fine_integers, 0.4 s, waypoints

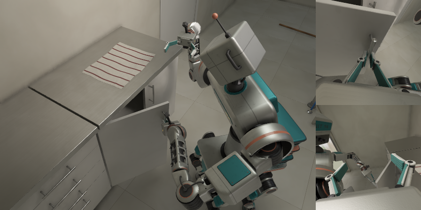R 340 -368 591, 59 81 -7, 81 -59 -4, 144. L 440 -207 218, 3 -82 -57, -100 -4 1, 11. Camera 689 759 1375, -14 -69 -71, -98 21 0
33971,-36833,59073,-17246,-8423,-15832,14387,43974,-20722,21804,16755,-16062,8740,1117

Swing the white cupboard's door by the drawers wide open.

33965,-36812,59066,-17273,-8426,-15822,14393,43926,-8759,21763,15684,-16962,8175,0
